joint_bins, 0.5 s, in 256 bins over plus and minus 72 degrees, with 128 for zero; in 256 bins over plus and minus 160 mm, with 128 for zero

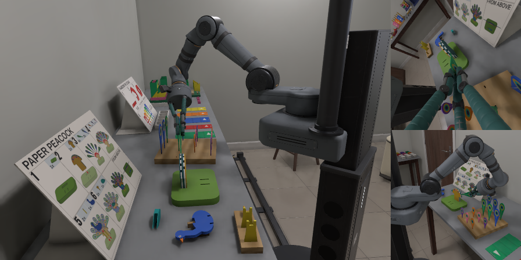R joints -11 -1 41 106 19 85 4, 419 273 149, -53 55 -65, 71 70 1, 8. Torso joints 723. Base. Camera -268 940 476, 64 -70 -32, -75 -66 -4

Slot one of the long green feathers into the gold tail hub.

125 128 127 133 133 122 129 11 128 128 128 128
